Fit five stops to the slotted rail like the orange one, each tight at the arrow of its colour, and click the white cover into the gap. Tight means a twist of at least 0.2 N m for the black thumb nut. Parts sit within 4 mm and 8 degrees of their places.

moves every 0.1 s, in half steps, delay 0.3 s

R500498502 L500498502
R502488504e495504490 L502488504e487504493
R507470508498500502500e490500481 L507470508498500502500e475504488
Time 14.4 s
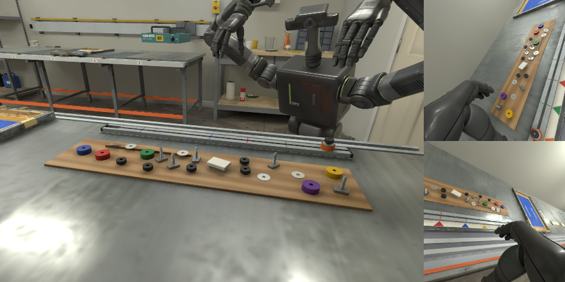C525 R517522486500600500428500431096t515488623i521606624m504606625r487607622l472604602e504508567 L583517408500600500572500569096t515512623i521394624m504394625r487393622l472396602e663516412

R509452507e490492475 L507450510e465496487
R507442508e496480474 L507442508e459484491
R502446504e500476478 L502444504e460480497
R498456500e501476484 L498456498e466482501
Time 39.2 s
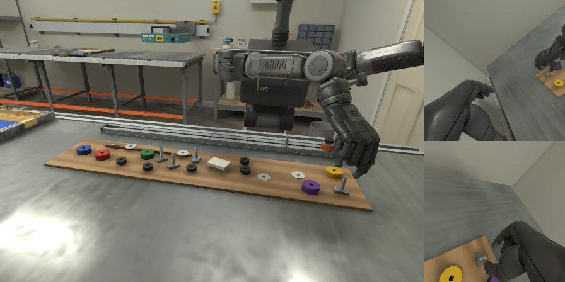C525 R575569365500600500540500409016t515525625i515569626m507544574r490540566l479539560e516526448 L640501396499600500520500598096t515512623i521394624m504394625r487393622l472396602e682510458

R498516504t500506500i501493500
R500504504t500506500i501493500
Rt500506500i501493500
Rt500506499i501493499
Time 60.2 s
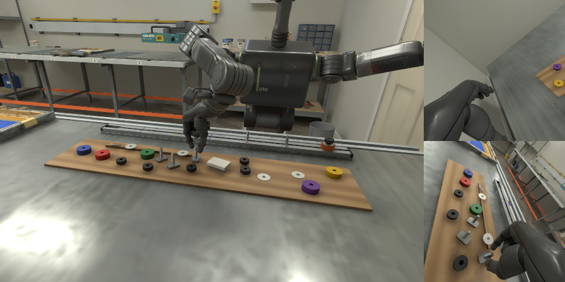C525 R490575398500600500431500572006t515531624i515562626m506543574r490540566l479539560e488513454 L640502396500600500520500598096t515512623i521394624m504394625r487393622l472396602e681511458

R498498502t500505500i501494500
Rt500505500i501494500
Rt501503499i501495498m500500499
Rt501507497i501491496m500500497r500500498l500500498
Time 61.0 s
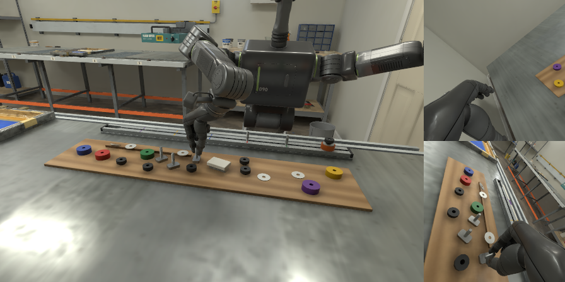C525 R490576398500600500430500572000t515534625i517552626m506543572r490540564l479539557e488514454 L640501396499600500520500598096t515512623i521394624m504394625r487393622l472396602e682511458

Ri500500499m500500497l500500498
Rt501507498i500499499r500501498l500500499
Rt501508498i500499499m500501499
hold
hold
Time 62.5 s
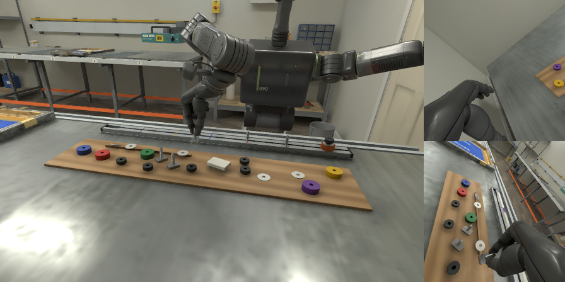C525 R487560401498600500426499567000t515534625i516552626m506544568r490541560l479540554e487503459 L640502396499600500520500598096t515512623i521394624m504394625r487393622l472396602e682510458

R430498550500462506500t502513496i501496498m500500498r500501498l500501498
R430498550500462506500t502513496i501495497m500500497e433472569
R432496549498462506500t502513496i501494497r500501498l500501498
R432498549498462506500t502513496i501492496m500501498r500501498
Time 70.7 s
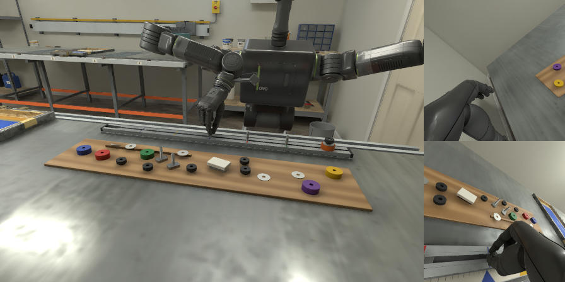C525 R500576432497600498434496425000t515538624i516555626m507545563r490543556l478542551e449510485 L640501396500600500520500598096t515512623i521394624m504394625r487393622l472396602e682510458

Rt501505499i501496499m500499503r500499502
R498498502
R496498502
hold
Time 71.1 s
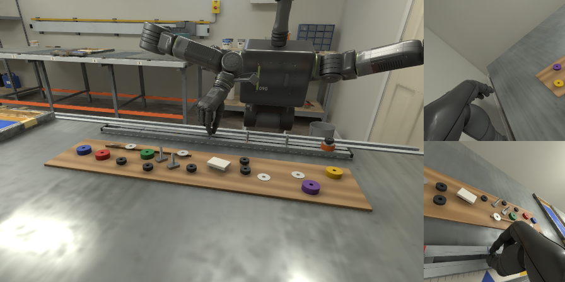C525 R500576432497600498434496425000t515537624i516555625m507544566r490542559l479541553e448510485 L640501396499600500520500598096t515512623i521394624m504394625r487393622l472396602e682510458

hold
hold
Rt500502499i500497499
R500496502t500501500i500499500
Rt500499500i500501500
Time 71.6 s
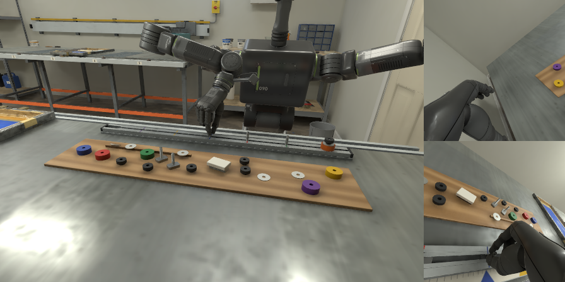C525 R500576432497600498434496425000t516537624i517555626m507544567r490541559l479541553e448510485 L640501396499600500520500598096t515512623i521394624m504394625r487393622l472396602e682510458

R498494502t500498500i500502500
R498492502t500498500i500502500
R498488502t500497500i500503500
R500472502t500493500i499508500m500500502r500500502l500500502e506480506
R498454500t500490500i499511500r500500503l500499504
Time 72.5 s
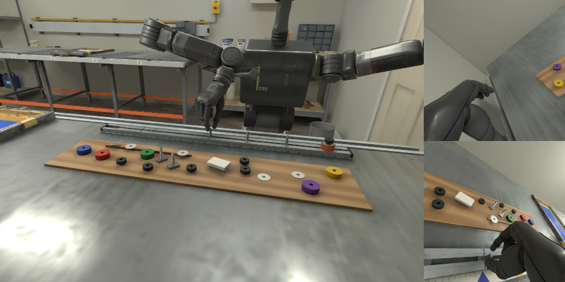C525 R500569432497600498434496425012t515528625i516565626m507544569r490541562l479540556e448506488 L640501396500600500520500598096t515512623i521394624m504394625r487393622l472396602e682510458

R420496424500472498500m500500502
R420500422500470498500m500500502r500499501
R422498424500470498500m499500502r500499501e489518511
R424500424500472498500m499500502
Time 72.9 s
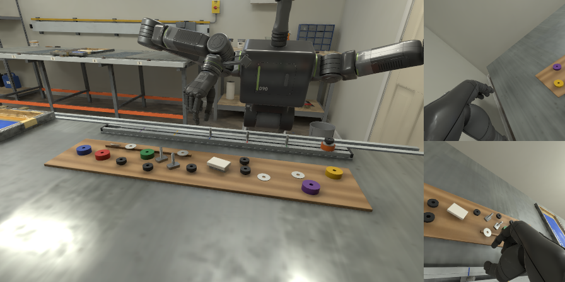C525 R489563420498600499445498416016t515525625i515569626m507544571r490541564l478539559e443510495 L640501396499600500520500598096t515512623i521394624m504394625r487393622l472396602e682510458

R431502431500474500500r500500501
R441510442500478500500m500500501
R461520461498484500500
R481526481
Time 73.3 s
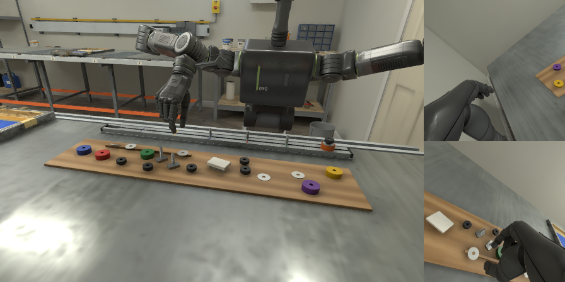C525 R473563404500600500463500407016t515524625i516569626m506543574r490540565l478539559e441514495 L640501396500600500520500598096t515512623i521394624m504394625r487393622l472396602e682510458

R494518496498498500500
hold
R500500502
hold
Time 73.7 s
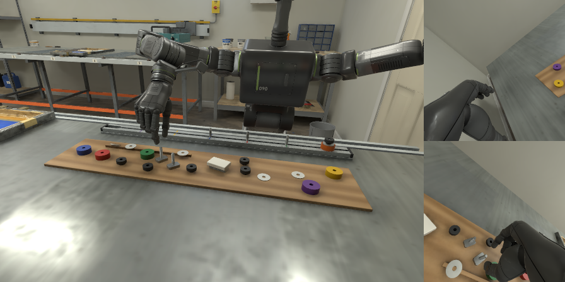C525 R466568397500600500472500404016t515524625i516569626m506543574r490540566l478539559e441517494 L640501396500600500520500598096t515512623i521394624m504394625r487393622l472396602e682510458

hold
hold
R502498502
hold
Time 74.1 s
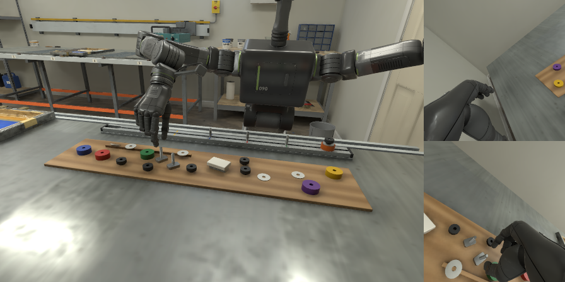C525 R466568397500600500472500404016t515524625i516569626m506543574r490540566l478539559e441517494 L640501396500600500520500598096t515512623i521394624m504394625r487393622l472396602e682510458

R502496502
hold
hold
hold
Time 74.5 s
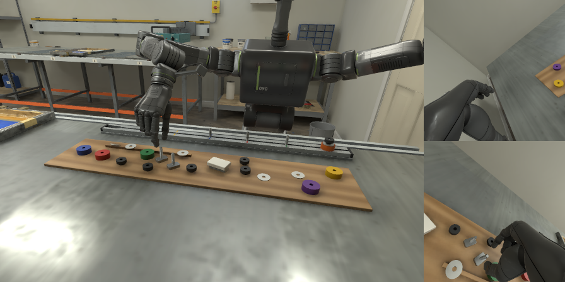C525 R467568397500600500472500404016t515524625i516569626m506543574r490540566l478539559e441517494 L640501396500600500520500598096t515512623i521394624m504394625r487393622l472396602e682510458

R500516502t500503500i500495500
R498534502t500506500i500493500
R498540502i500493500
R500532502t499505500i500493500
R500518502t500504500i501493500
Rt500505500i501493500
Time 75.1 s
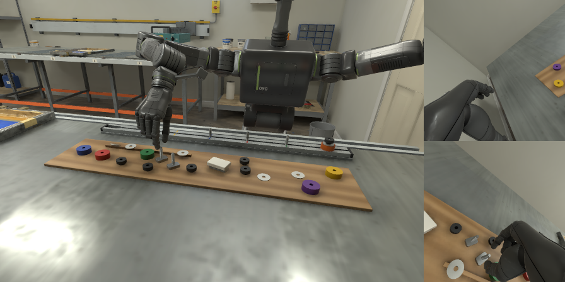C525 R466573397500600500472500404010t515528625i516564626m506543574r490540566l478539559e441519493 L640501396500600500520500598096t515512623i521394624m504394625r487393622l472396602e682510458

Rt500505500i501492499
R500496502t500505500
Rt500503500i500497499
Rt501505498i501494498m500500499r500500499
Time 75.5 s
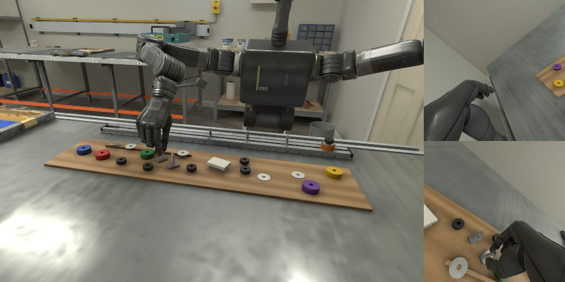C525 R466576397500600500472500404001t515534625i516556626m506543574r490540566l478539559e441520493 L640501396500600500520500598096t515512623i521394624m504394625r487393622l472396602e682510458

Rt501509497i502490497m500500497r500500497l501500498
hold
Rt500509497i501490496m500500497r500500497l501501497
Rm500500497r500500497
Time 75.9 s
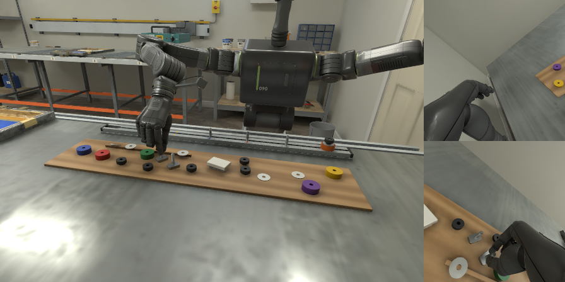C525 R466576397500600500472500404000t515535624i517553626m506544573r490540565l479539559e441520493 L640501396500600500520500598096t515512623i521394624m504394625r487393622l472396602e682510458

Rt501510497i501491497m500500497l500500498
Rt502509497m500500497r500500497l500500498
hold
R500484502t502509497m500500497r500500497l500501498
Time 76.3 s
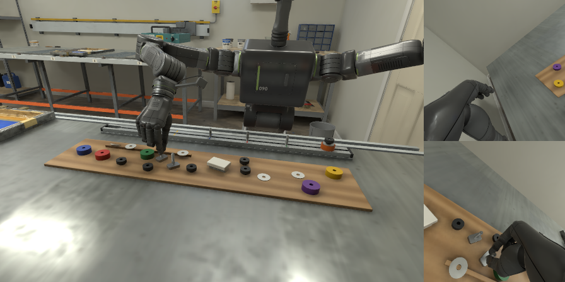C525 R466576397500600500472500404000t514536624i516553626m506544569r490540561l479540556e441520493 L640501396500600500520500598096t515512623i521394624m504394625r487393622l472396602e682510458

R500462502
R500442502m500500497r499501498l500501498
R500434502e506472500
R491436513500506498500e503474510
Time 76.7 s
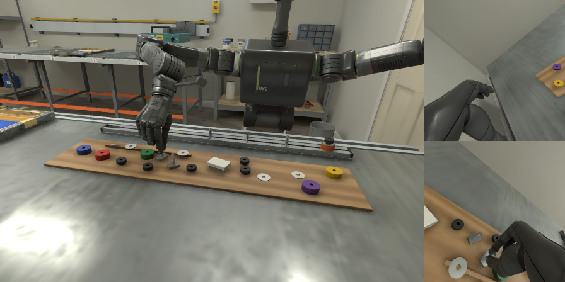C525 R466573397500600500472500404000t515536624i517553626m506544566r491540558l479541554e441519493 L640501396500600500520500598096t515512623i521394624m504394625r487393622l472396602e682510458

R472442530498514498500m500501498r500501499l500501498e492484527
R454460548496526496500e480498548
R440480561494534496500e475506560
R435494567492538497500t502509498r500501499
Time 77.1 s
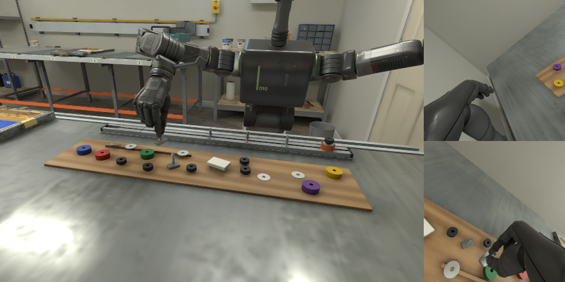C525 R464561399501600499468499405000t515536624i517553626m506544564r490541557l478542552e440514497 L640502396499600500520500598096t515512623i521394624m504394625r487393622l472396602e682510458

R433498571492538497500
R435498569492538499500
R433498569492540499500
R433498569492540499500
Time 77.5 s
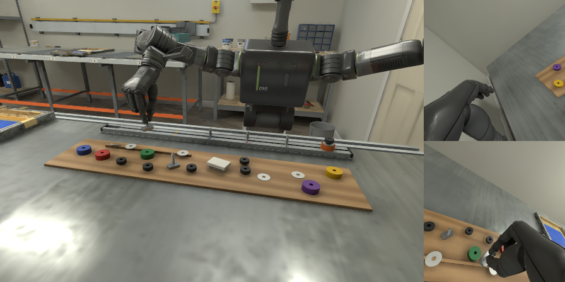C525 R452558412502600493445495417000t515536624i517553626m506545562r490542556l478542551e435517510 L640501396500600500520500598096t515512623i521394624m504394625r487393622l472396602e682510458

R435498569492538499500
R435498569492538501500
R435498569492538501500
R435498569492540503500
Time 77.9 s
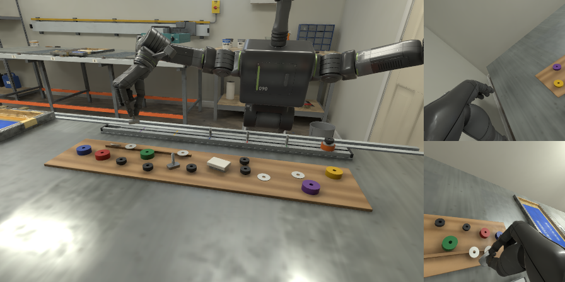C525 R440558424501599487426492433000t515536624i517553626m506545562r490543556l478542551e432522520 L640501396500600500520500598096t515512623i521394624m504394625r487393622l472396602e682510458

R435498569492540503500
R437500569492540503500
R439506567492538503500
R450522554494530502500t503509497
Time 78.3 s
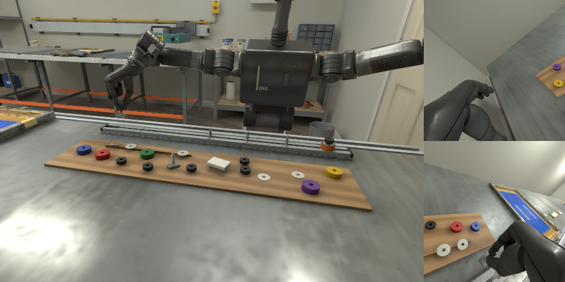C525 R424558439495598480410487459000t515536624i517553626m506545562r490543556l478542551e431530535 L640501396500600500520500598096t515512623i521394624m504394625r487393622l472396602e682510458

R468546533496520502500
R489556515
R498550506
R500532502t502507498i501493498m500500501l500499501
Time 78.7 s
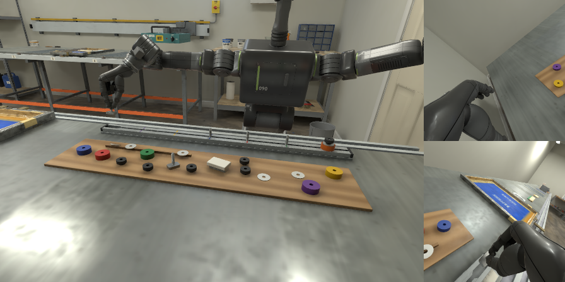C525 R413563449489597477403485480000t515536624i517553626m506545562r490543556l478542551e431535543 L640501396500600500520500598096t515512623i521394624m504394625r487393622l472396602e682510458

Rt501505499i500495499m500500503r500500502l501499502
Rm500499504r500499503l501499503
R502496502r500499503
Rm500500502r500499502l500499502
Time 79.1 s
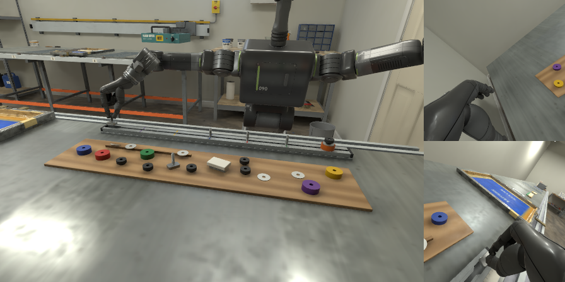C525 R413571450489597477403484481000t516536624i517553626m506545564r490543556l478541551e431537544 L640501396500600500520500598096t515512623i521394624m504394625r487393622l472396602e682510458

hold
hold
R500500500500498498500
R498502500499492492500
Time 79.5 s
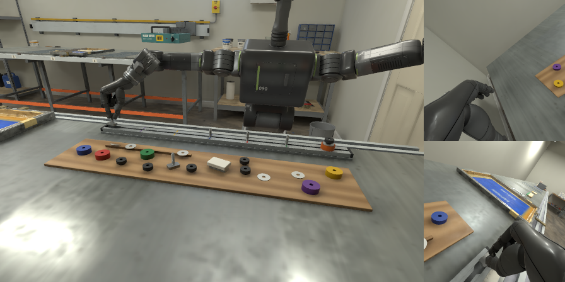C525 R413571450489597478403484481000t516534625i516552626m506544567r490541560l478540554e431537544 L640501396500600500520500598096t515512623i521394624m504394625r487393622l472396602e682510458

R496504500497490490500
R498506502
R500506504
R503502508
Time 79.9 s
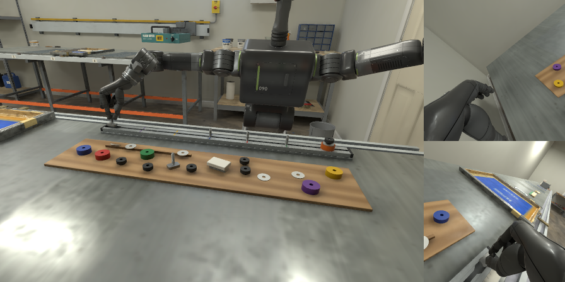C525 R413572450494597477403488477000t516534625i516552626m506544567r490541560l478540554e432537546 L640501396500600500520500598096t515512623i521394624m504394625r487393622l472396602e682510458

R502498506506500500500
R502498502514500501500
R504502494520500502500
R503502490522500502500
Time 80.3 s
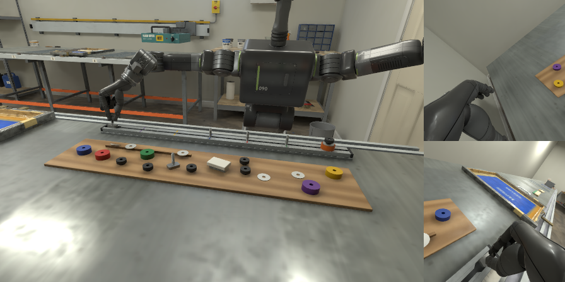C525 R413573451495597477403489476000t516534625i516552626m506544567r490541560l478540554e432538546 L640501396500600500520500598096t515512623i521394624m504394625r487393622l472396602e682510458

R501504492518500501500
R500506496
R500508500
R502508500
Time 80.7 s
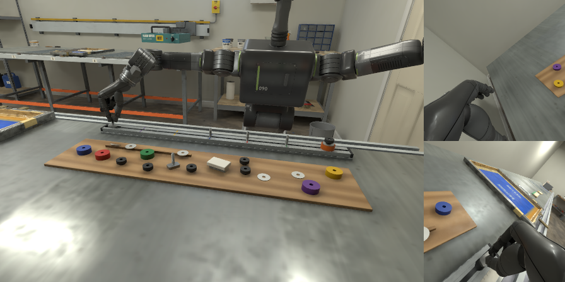C525 R413574449494599491404492475000t516534625i516552626m506544567r490541560l478540554e431534539 L640501396500600500520500598096t515512623i521394624m504394625r487393622l472396602e682510458

R502506500
hold
hold
R514500499
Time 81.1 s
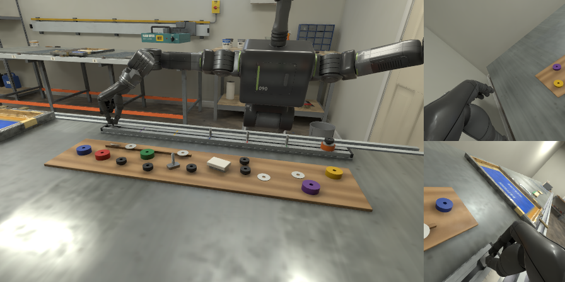C525 R413576449494599492404492475000t516534625i516552626m506544567r490541560l478540554e431534538 L640501396500600500520500598096t515512623i521394624m504394625r487393622l472396602e682510458

R526498496
R534498495
R538498495
R550498492t500507498i500497499m500500501r500500501
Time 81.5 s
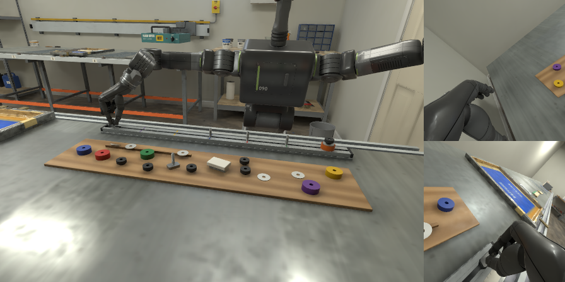C525 R415576448494599492404492475000t516535625i516552626m506544567r490541560l478540554e431534538 L640501396500600500520500598096t515512623i521394624m504394625r487393622l472396602e682510458

R567498489
R583498484500500498500
R591498483
R595498483500500496500
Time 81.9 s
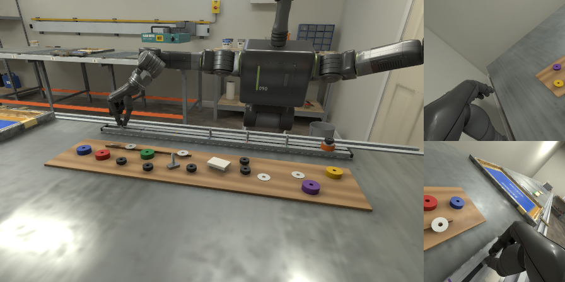C525 R425576447494599492404492475000t516535625i516552626m506544568r490541560l478540554e430532533 L640501396500600500520500598096t515512623i521394624m504394625r487393622l472396602e682510458

R597498483e507470431
R599498480500500496500
R597498483
R593498483
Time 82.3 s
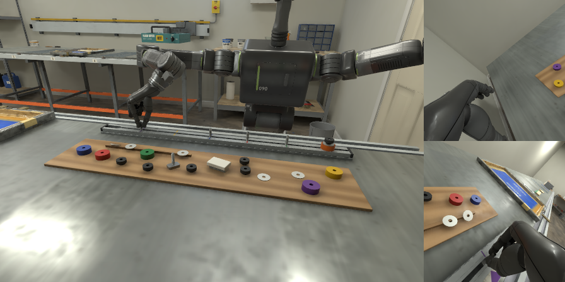C525 R444576443495600491403493475000t515535625i516552626m506544568r490541561l478540554e431528522 L640501396500600500520500598096t515512623i521394624m504394625r487393622l472396602e682510458

R585498483500500498500
R565498489
R546498492
R524498496500500498500
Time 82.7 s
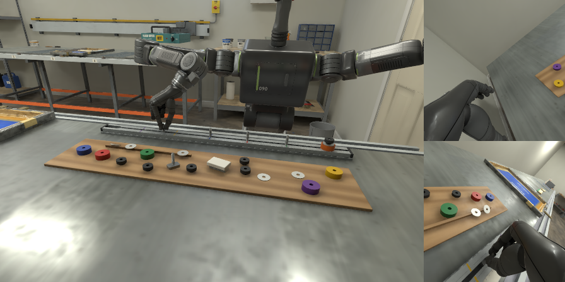C525 R463576439496600491403494475000t515535625i516552626m506544568r490541561l478540554e435523506 L640501396500600500520500598096t515512623i521394624m504394625r487393622l472396602e682510458

R508498499
hold
hold
Rt500503499i500498499
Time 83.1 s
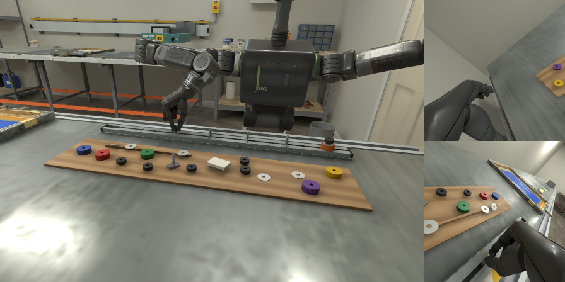C525 R470576438497600491403495475000t515535625i516552626m506544568r490541561l478540554e437522500 L640501396500600500520500598096t515512623i521394624m504394625r487393622l472396602e682510458

R498496502t500501500i500501500
R498494502t500499500
R500494502t500499500i499503501
R500492502t500499500i499504501
R500488502t500498500i499505501
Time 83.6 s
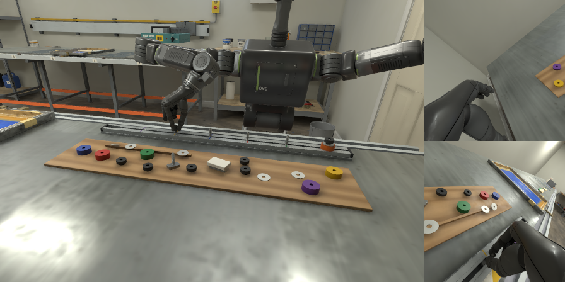C525 R470576438497600491403495475000t515533625i517552626m506544568r490541561l478540554e437522500 L640501396500600500520500598096t515512623i521394624m504394625r487393622l472396602e682510458

R500472502t500493499i498515500m500500502r500500502l500500502
R500454500500498500500t500489499i498516499m500499504
R501444486500492500500t500492500i499512499m500499505l500500503e504474500
R504448468502484500500t500498500i500506499r500500502e509474491
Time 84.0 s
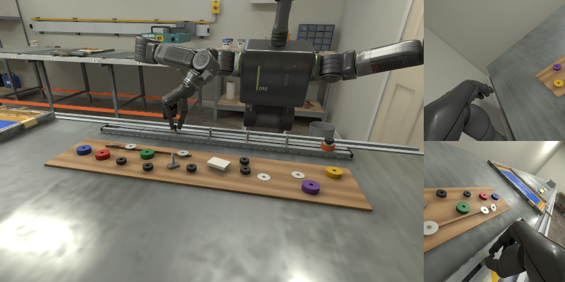C525 R470573438498600491403495475005t515530625i516557627m506544568r490541561l478540555e437521501 L640501396500600500520500598096t515512623i521394624m504394625r487393622l472396602e682510458

R506466447504474500500m500500502e511482483
R509486435504466500500r500500502l501500501e510492477
R509496429502462500500r500500502e510498477
R509496429502462500500e510496477
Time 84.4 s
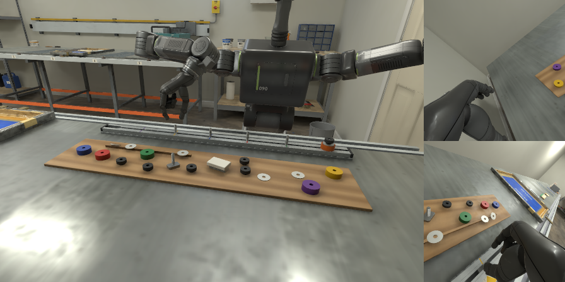C525 R470564431499600493406496465017t515524624i515569625m506543573r490541564l478540558e438516499 L640501396500600500520500598096t515512623i521394624m504394625r487393622l472396602e682510458

R507498429502462500500r500499501l500499501
R508498427502462500500r500499501
R508500427502464500500
R508500427502464500500
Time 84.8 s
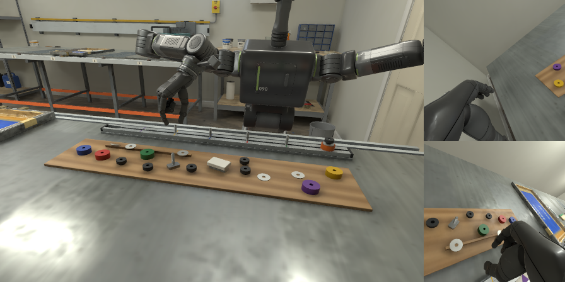C525 R472563417500600495419498442016t515525624i515569625m506543574r490541565l479540559e441516495 L640501396500600500520500598096t515512623i521394624m504394625r487393622l472396602e682510458

R508498427502462502500
R509500429502462502500
R509504433502464502500
R507512439500470500500
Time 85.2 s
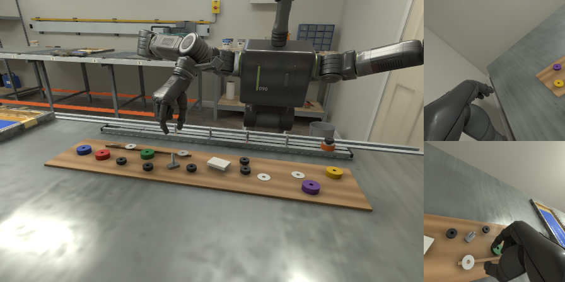C525 R474563402501600499437499423016t515525624i515569625m506543574r490540566l478539559e444516488 L640501396500600500520500598096t515512623i521394624m504394625r487393622l472396602e682510458

R505520460500480500500
R503526482500490500500
R500518496498496500500
R498506500498498500500
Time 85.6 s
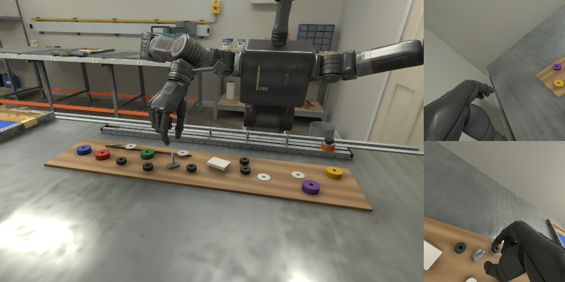C525 R476566389500600501454501411016t515525624i515569625m506543574r490540566l478539559e448518481 L640501396500600500520500598096t515512623i521394624m504394625r487393622l472396602e682510458

hold
hold
hold
R500516502t500505500i500495500
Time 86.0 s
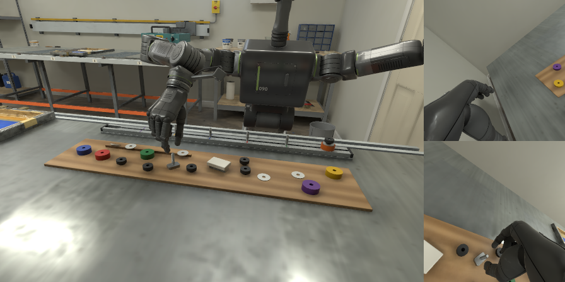C525 R476568388500600500456500410016t515525624i515569625m506543574r490540566l478539559e448519481 L640501396500600500520500598096t515512623i521394624m504394625r487393622l472396602e682510458

R500534502
R500540502t500505500i500495500
R498532502t500504500i500495500m500500501
R498516504t500504500i500495500
Rt500504500i501495500
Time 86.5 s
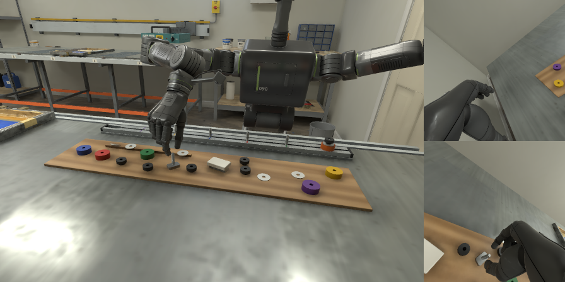C525 R476573388500600500456500410010t515529624i515565626m506543574r490540566l478539559e448522481 L640501396500600500520500598096t515512623i521394624m504394625r487393622l472396602e682510458

R500498502t500504500i501494500
Rt500504500i501495500
Rt500505500i501494500
Rt500505500i501494500
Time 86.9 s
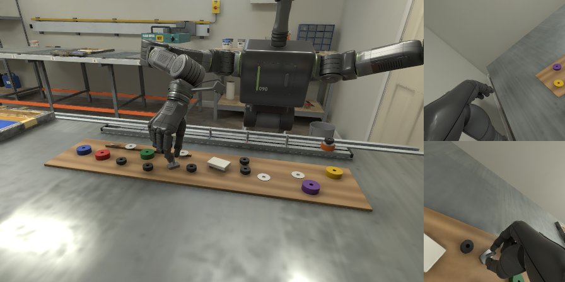C525 R476576389500600500456500410003t515533624i516559626m506543575r490540566l478539559e448523481 L640501396500600500520500598096t515512623i521394624m504394625r487393622l472396602e682510458

Rt500502499i500497499
Rt500506498i500494497m500500498r500500498l501500499
Ri500494497m500500497r500500497l501500497
Rt501508498i501492498m500500497
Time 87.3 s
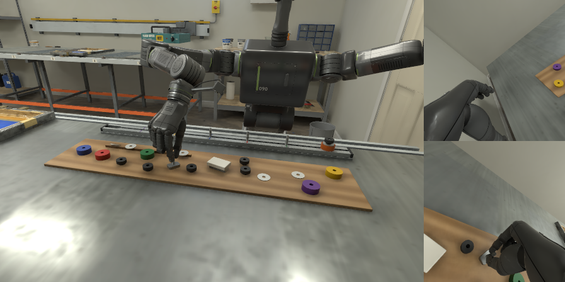C525 R476576388500600500456500410000t515536625i517555627m506543575r490540566l478539559e448523481 L640501396500600500520500598096t515512623i521394624m504394625r487393622l472396602e682510458

Rm500500497r500500497
Rt501508498m500500497r500500497l500500498
Ri501492497m500500497l500500498
Rt501504499i501496499m500500499r500500499l500500499
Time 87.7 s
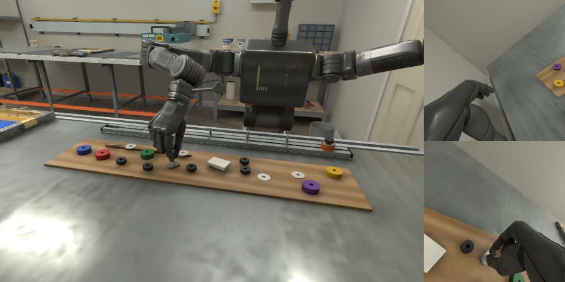C525 R476576388500600500456500410000t515537624i516555626m506543572r490540563l479539557e448523481 L640501396500600500520500598096t515512623i521394624m504394625r487393622l472396602e682510458

Rt500500499i500501500m500500502r500500502l500500501
Rt500499500r500500502
Rt500498500i500502500
Rt500498500i499502500
Rt500497500i499503500
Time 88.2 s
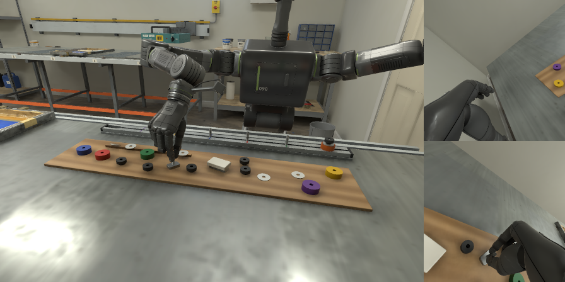C525 R476576388500600500456500410000t515536624i516555626m506543570r491540562l479539556e448523481 L640501396500600500520500598096t515512623i521394624m504394625r487393622l472396602e682510458

Rt500493500i499509499m500500501r500500501l500500502
Rt500495500i499507499m500500502r500500502
Rt500498500m500500502
Rm500500502r500500502l500500502
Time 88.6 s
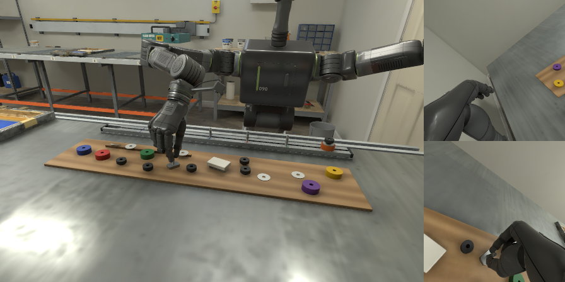C525 R476576388500600500456500410002t515533625i516558626m506544571r491540563l479539556e448523481 L640501396500600500520500598096t515512623i521394624m504394625r487393622l472396602e682510458

hold
hold
R498470502t501495500i500505500
R498446502500498500500e504476502
R500450502500490500500t500496500e501474508
